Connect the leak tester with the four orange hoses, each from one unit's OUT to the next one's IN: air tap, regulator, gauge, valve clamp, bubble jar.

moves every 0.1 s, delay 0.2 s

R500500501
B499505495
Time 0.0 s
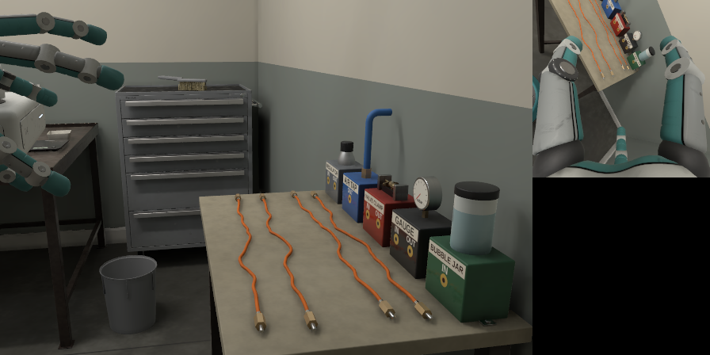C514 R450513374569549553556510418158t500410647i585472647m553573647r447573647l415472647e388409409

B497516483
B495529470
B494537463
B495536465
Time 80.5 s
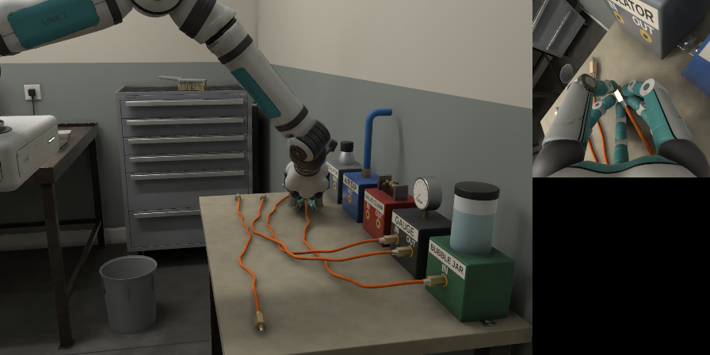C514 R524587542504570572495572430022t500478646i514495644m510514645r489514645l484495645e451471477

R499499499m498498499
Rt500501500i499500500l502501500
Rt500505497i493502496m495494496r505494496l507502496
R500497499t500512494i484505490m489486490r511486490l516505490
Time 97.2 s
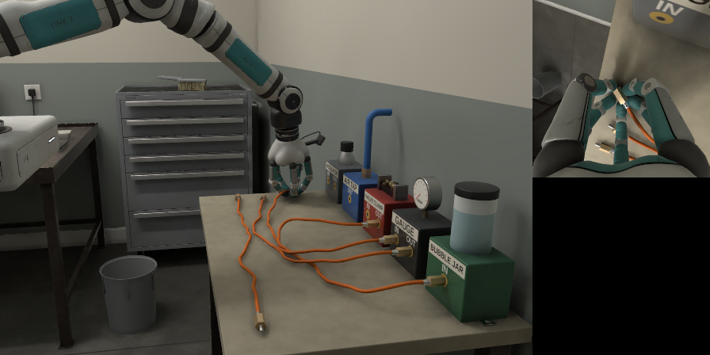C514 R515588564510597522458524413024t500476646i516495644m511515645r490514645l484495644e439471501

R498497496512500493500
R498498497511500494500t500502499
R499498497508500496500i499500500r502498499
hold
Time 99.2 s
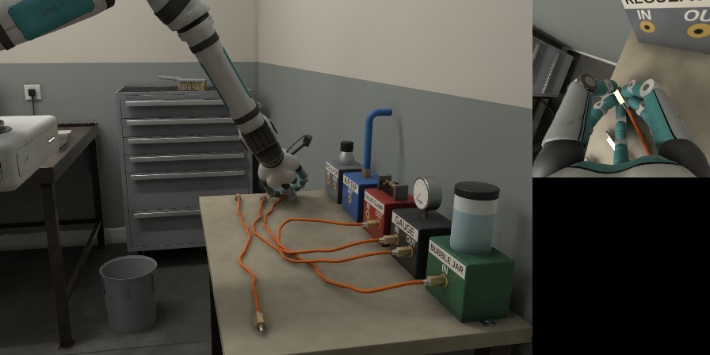C514 R515586562532568566470573439021t500477645i513496644m509513645r490513645l487496643e441462491

R499495499t500519489i480507485m486481484r515481484l519507486
R499491499m485480484r516481484l519507486
R499486499i481507486
R500480499t500511494i480507486m484482484r516482484l519507486
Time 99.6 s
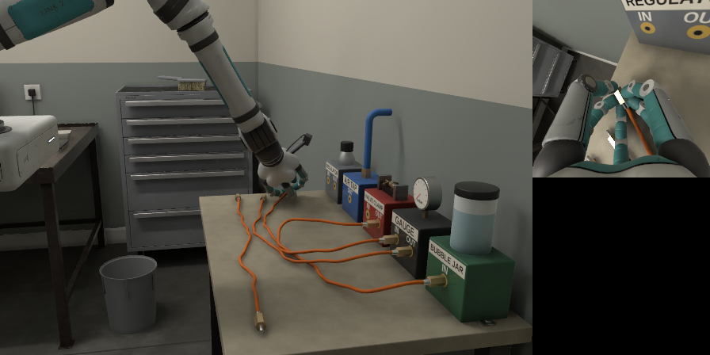C514 R515585562532568566470573439018t500479645i512496643m509512644r491512644l488496643e440462491

R500478499
R499481499i480508485l519507485
R499487499r517483484
R499492500
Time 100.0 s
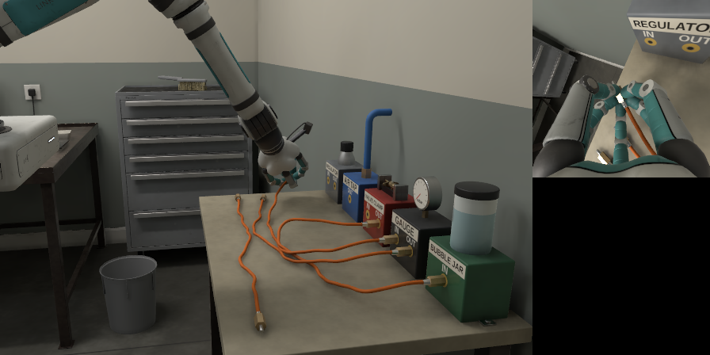C514 R515578562532568566470573439015t500483643i512496643m509512644r491511644l488496643e438457489

R499496499
hold
R500498499i480509485m483482483l519508485
hold
hold
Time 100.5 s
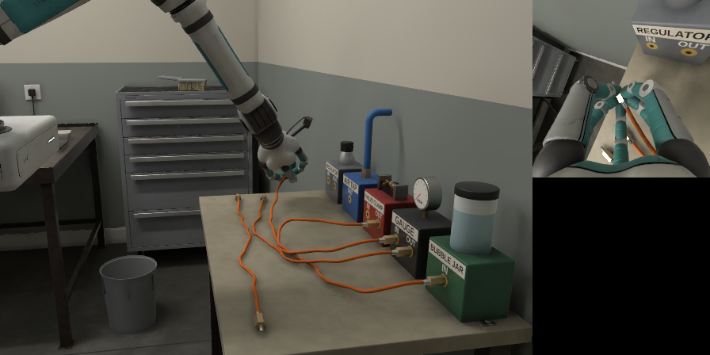C514 R515575562532568566470573439015t500483643i512496643m509512644r491511644l488496643e436455489

R500504500499500501500t500510495r518483483
R502509500497500502500
R502514501494499503500
R501515501492499504500
R500515500493499503500t500509494m482482482r519483482
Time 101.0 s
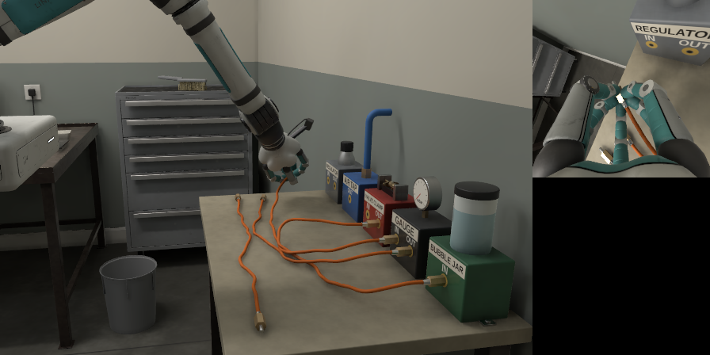C514 R515577562531570564469571437015t500484643i512496643m509512644r491511644l488497643e437456489

R500514499496500501500
R499510499
R499507499
R499502499500500500500t500509496i480510484l519509485
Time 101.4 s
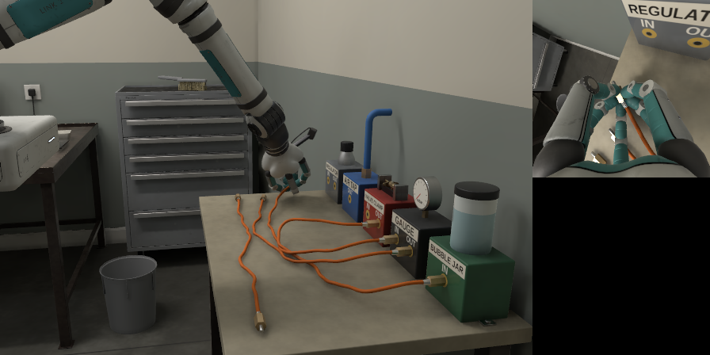C514 R516584563527577558467564431015t500483643i512496643m509512644r491512644l488497643e439461492

hold
hold
Rt500508495m481481481
Rt500506497i485508489m486485487r514485487l515506489
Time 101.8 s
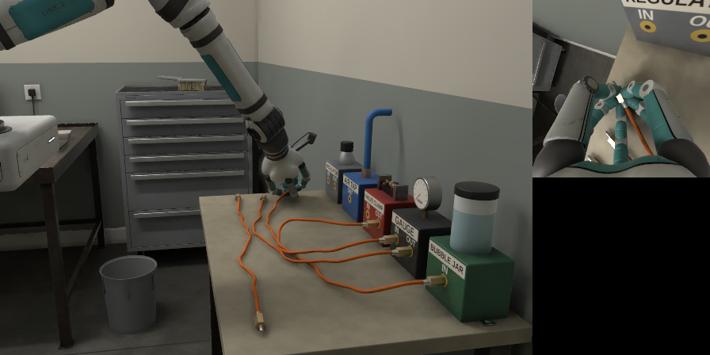C514 R516587562527577557467564430015t500484643i512497643m509512644r491512644l488497643e440462492

R499499501496499502500t500502499i495503497m495495496r506495496l505502497
R500499502492499505500t500499500i501500500m500501500r500501500l499500500
R500499502490499505500
R500499501489500505500t500499500i501500500m500500499r500500499l499500500
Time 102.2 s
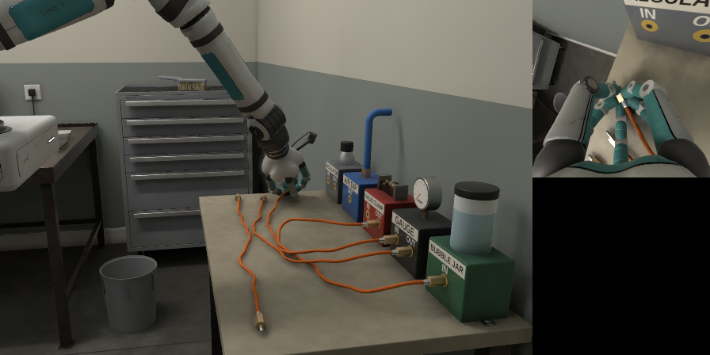C514 R516587563525580555466560428016t500483643i512496643m510513644r491512644l488497643e440462493

R500499501489500505500t500499500m500500499r500500499l499500500
R501499501488500506500t500497500i503499500m501502499r499502499l497499500
R501499500486500507500t500495500i503499500m502503500r498503500l497499500
R501500501485500507500t500497500r498503500
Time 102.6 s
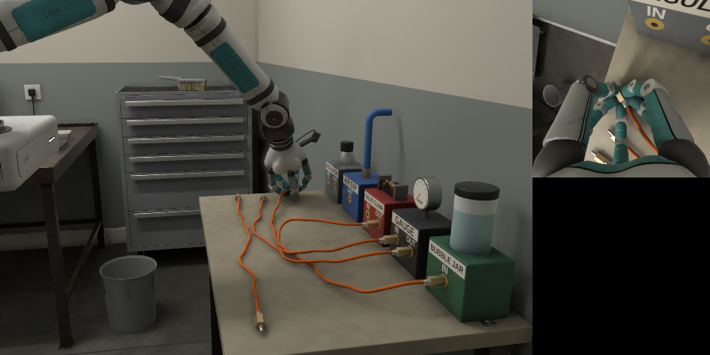C514 R516587564518589541463545419019t500482643i514496644m511514644r490514644l486497643e439464496

R501500501484500507500
R501501500484500508500t500500501i503499501m501502501r499502501l496499501
R500501500484501508500t500498502i506498502m502503501r498504502l494497502
R499500499486501506500t500497502i507497502m503504501r497504501l493497502
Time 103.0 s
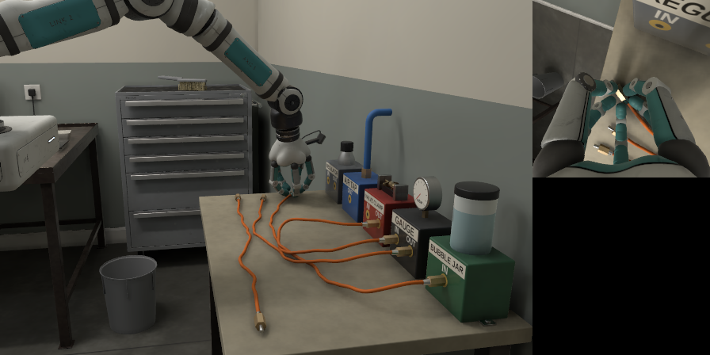C514 R516588564509598519459521411026t500478643i517495644m513517645r488517644l484496643e440471501

R497495496492500503500t500496502m502503501r498503501
R496489494t500497502l497499501
R495481492t500498502
R495475491t500499501
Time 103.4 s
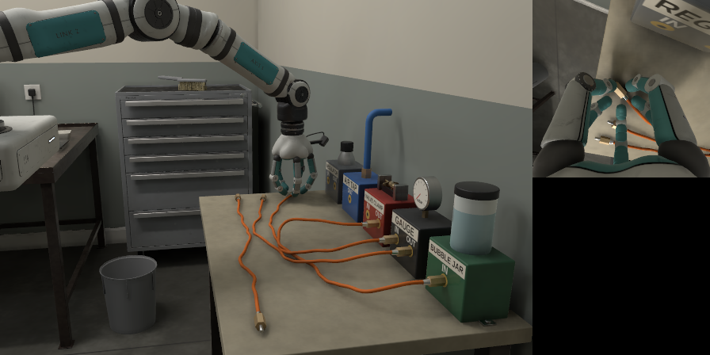C514 R516587563502600503458504409034t500475646i523492646m515520646r485520646l477493645e441481505

R495474491i501500501l499499501
R496477492500500501500m501501501r499501501l498499501
R497483494
R498488495i501500500
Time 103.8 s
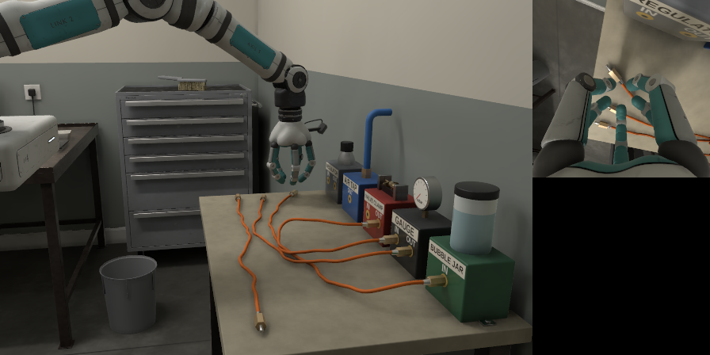C514 R514577560502600504458504409036t500473647i525492646m515521646r485521646l476492646e439472503

R498493497
hold
R499498499
hold
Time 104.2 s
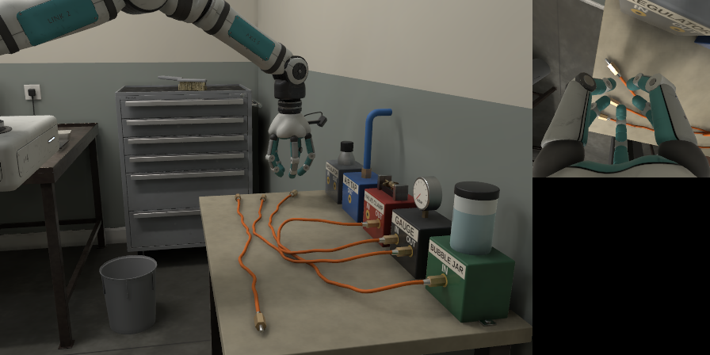C514 R514573558501600503458504409037t500473647i526492647m516521647r484521647l475492646e438468501

hold
R500500500
R501502502500499499500
R502504504500498499500
R503506505
R503512506500499500500
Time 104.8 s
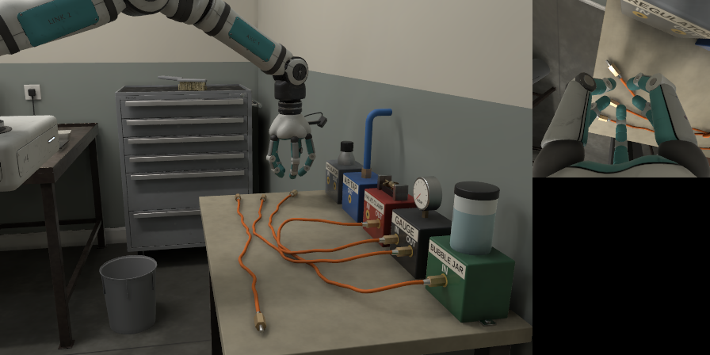C514 R514574559502600503459504409037t500473647i526492647m516521647r484521647l475492646e438469502

R503518508
R502522506
R501521503
R500516501
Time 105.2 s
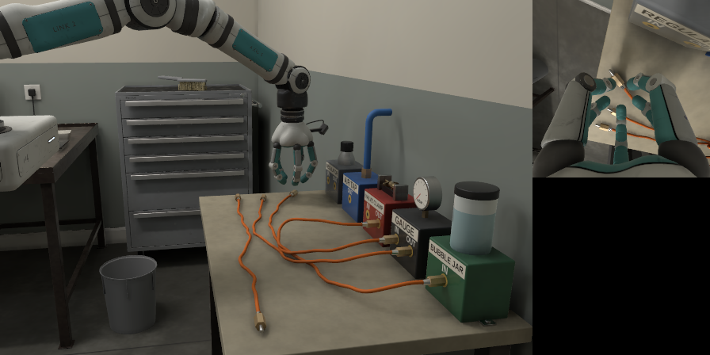C514 R516580563502600503460504408037t500473647i526492647m516521647r484521647l475492646e440476504

R499510500
R499506499
R500503499
R500503499
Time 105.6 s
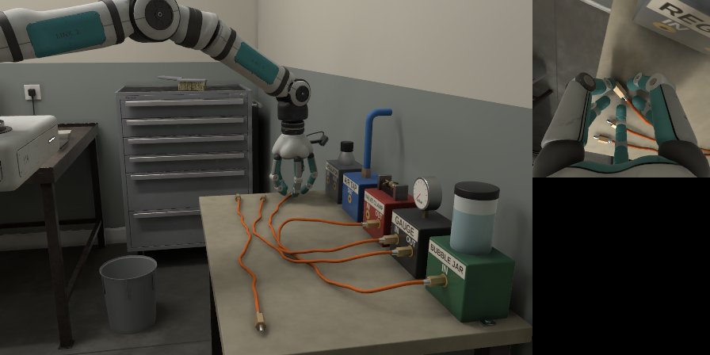C514 R516587564502600503460504408037t500473647i526492647m516521647r484521647l475492646e441482505

R499503499t500499500
hold
hold
hold
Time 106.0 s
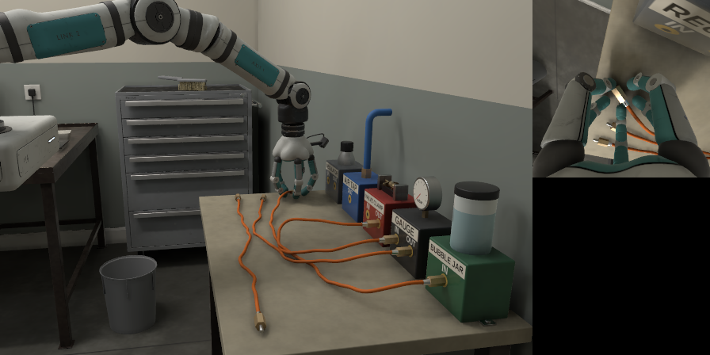C514 R517588564502600503460504408037t500473647i526492647m516521647r484521647l475492646e441483506

Ri498500500m498498500r502498500l501500500
Ri495501500m497496500r503496500l504501500
Rm496495500r503495500
Ri495502500m496495500r503495500l504501500
Ri495502500r503496500l504501500
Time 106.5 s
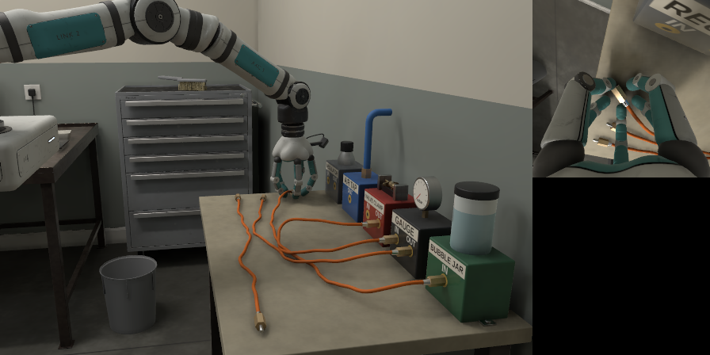C514 R516588564502600503460504408035t500473647i524492647m515520647r486520647l475492646e441483506

Rl504501500
Rt500502499i498501499m498497498r502498498l501501499
Rt500504499i497501498m497496497r503496497l503501498
R500499499
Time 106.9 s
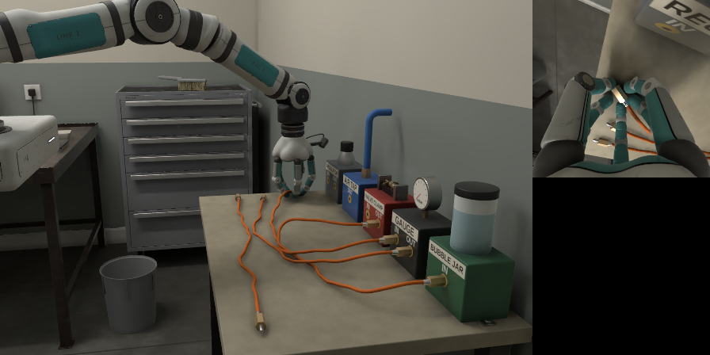C514 R516588564502600503460504408027t500473647i519494647m511515647r489515647l480493647e441483506

Ri498501499
hold
hold
R499499500m498498499
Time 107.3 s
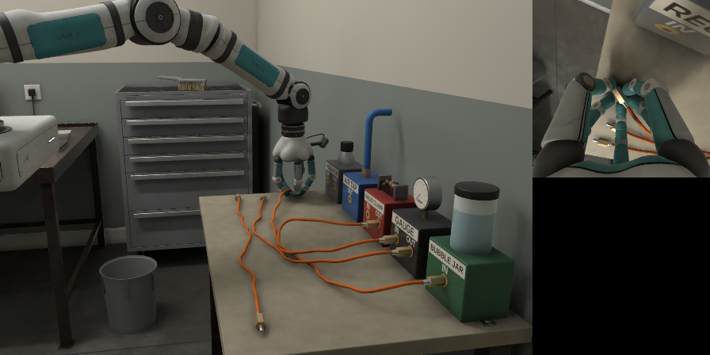C514 R517588564502600503460504408024t500474646i516495645m510514646r490514646l483494645e441483506

hold
R499499500502500499500
R499498498508500497500
R498496497513500494500
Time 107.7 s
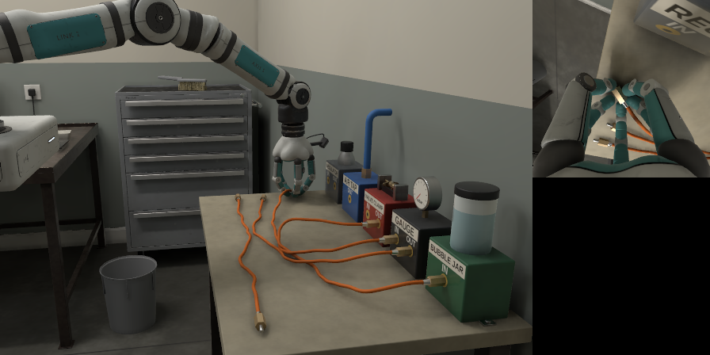C514 R517588564502600504460504408024t500474646i515495645m510514646r490514646l483494645e441483506

R498495496515500493500t500503499
R498496496516500493500
R498497496516500493500
R498497496516500492500
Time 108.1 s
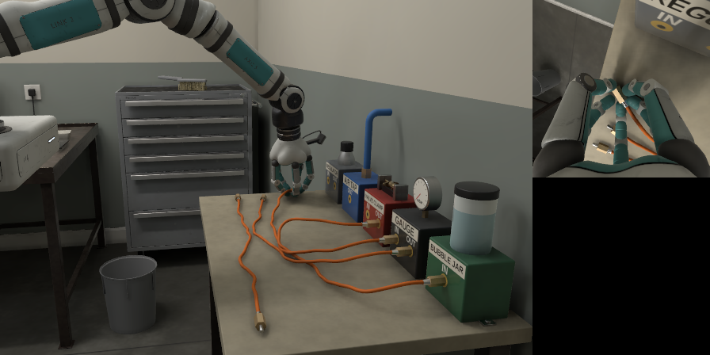C514 R516587564510597523461525411023t500475646i515496645m510513646r490513646l483494645e440473501

R498498496515500493500
R498498497513500494500
R498498497512500495500
R499498497511500495500
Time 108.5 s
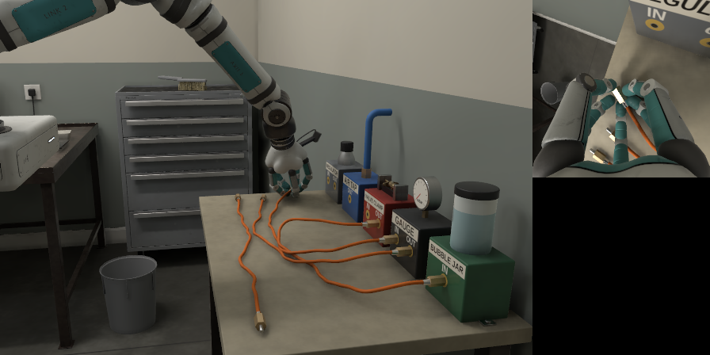C514 R516587563519588544465548419023t500475646i515496645m510513646r490513646l483494645e439464496

R499499497511500495500
R498499497512500494500
R498498497513500494500
R499498497512500494500
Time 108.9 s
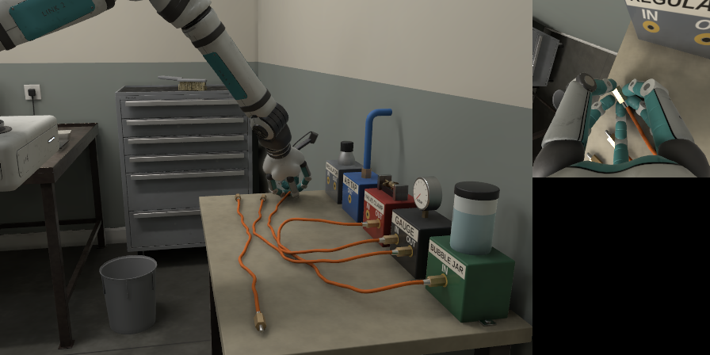C514 R516587563525578557469562428023t500475646i515496645m510513646r490513645l483494645e440463493

R500498497507500496500
Ri499500500m498497499l501500500
Rr502498500
hold
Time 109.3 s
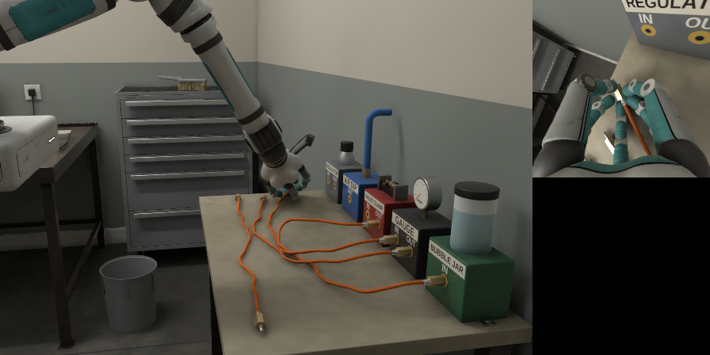C514 R516586562530568567473573437020t500477645i515496645m509512645r491512645l483494645e442463490

Rt500501500l501501500
Ri499500500r502498499
Rm498499500l501501500
R499498499t500505498i493502496m495494496r505494496l507502497
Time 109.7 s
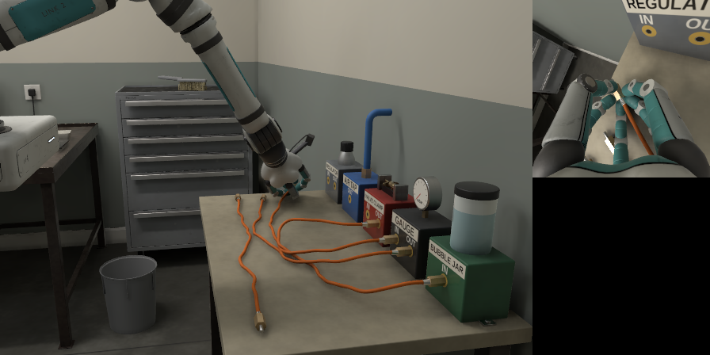C514 R516586562529568567473573437018t500478645i515495645m509511645r491511646l484495645e442463490

R499497499t500512494i484505490m489486489r511486489l516505491
R499494499t500517490i477508483m485480482r516480482l523507484
R499489499t500514492i477508483m485481483
R499484499t500511493l521508484
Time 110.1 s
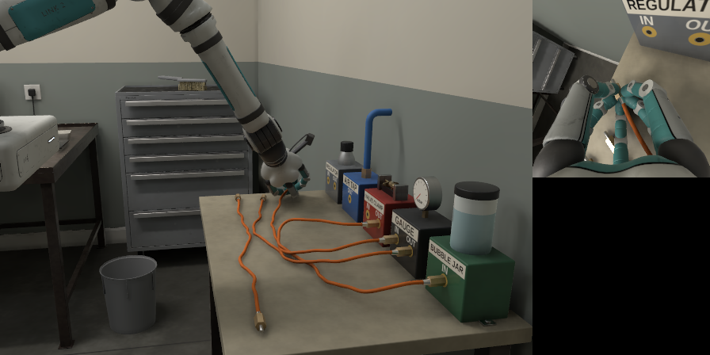C514 R516586562529568567473573437010t500483643i513495644m507508644r493508644l487495644e441463490

R499479499t500510494i477509482
R500478499t500512493i477508483r515482483
R500483499
R499489499
